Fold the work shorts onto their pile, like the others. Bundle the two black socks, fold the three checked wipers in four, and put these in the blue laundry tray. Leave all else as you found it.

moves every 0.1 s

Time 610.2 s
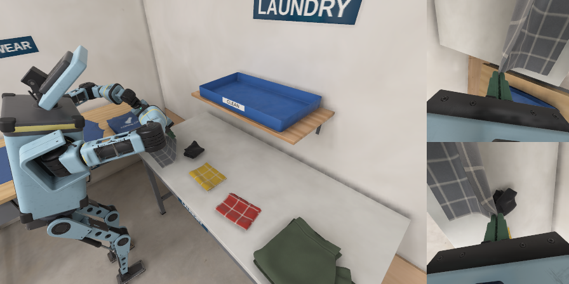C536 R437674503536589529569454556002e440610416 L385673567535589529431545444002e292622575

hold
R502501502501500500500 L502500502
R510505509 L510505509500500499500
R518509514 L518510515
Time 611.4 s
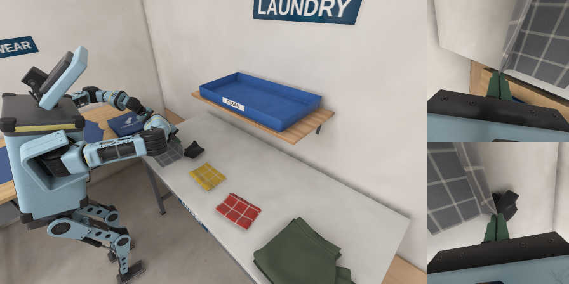C536 R442687507540586533567448554002e440618418 L390686572540586532433551446002e294628574

R488515488502500498500 L487514489502500497500
R488513489502500498500 L487512489502500497500
R487512489502500497500 L487512489502500498500
R487513488502500497500 L486513489502500498500
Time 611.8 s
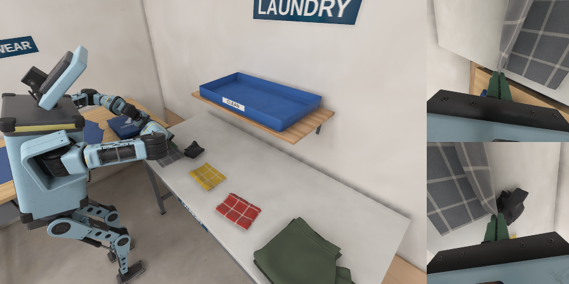C536 R436694502543583536564444552002e440622416 L384692566544582535436557448002e289632574

R487513489502500498500 L486512488502500498500
R487512489502500498500 L487511489502500498500
R487512488502500497500 L487512489502500498500
R487512489502500497500 L487512488502500497500
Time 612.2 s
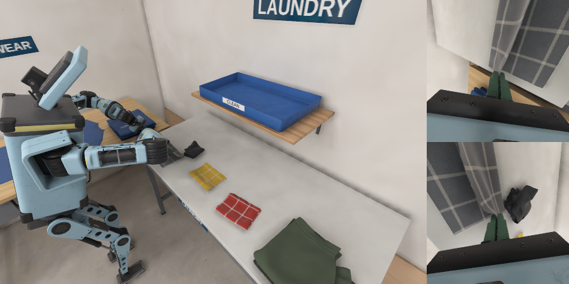C536 R431698498546580538562440550002e440627414 L378697562546580537437560450002e284636573

R487512489502501497500 L486512489502500497500
R487512489502500497500 L486512489502500497500
R486513489502500497500e499510501 L487512489503500497500
R488512489502500497500 L487511489503500497500e494507498
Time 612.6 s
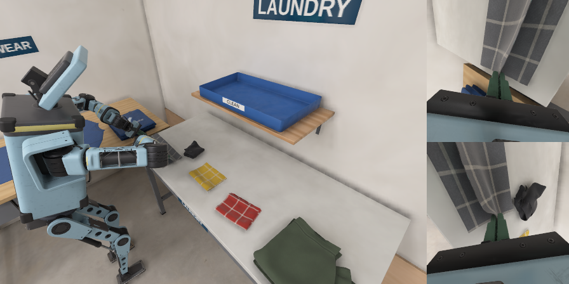C536 R424704492550576541560436548002e440632414 L372703557550576540441565452002e280640573

R487512489503500497500 L487512489503500497500
R489510490503500497500 L489510490502500497500
R493508494 L493507494501500498500
R498502499
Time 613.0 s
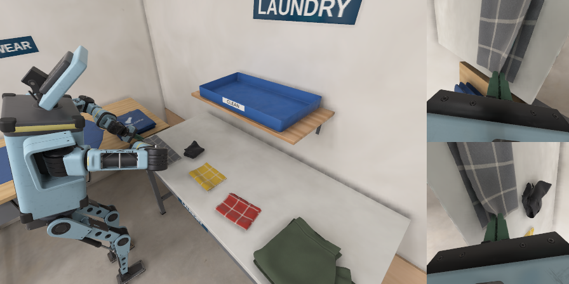C536 R419708489553573543557432546002e439636414 L367707553553573543443568454002e278643572

hold
L500500500
hold
hold
R499502498 L499502499
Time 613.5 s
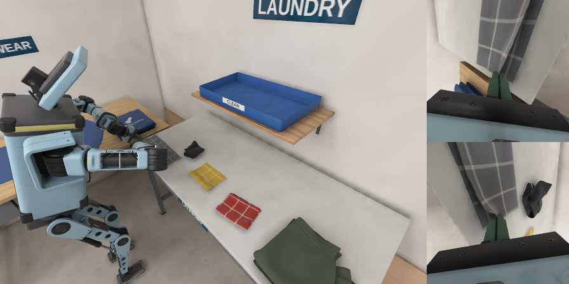C536 R419709489553573543557432546002e439636414 L367707553553573543443568454002e277643572

R498504497501500499500 L497504497501500500500
R497505497 L496505497
R497504497500500499500 L496505497501500499500
R498503498500500499500
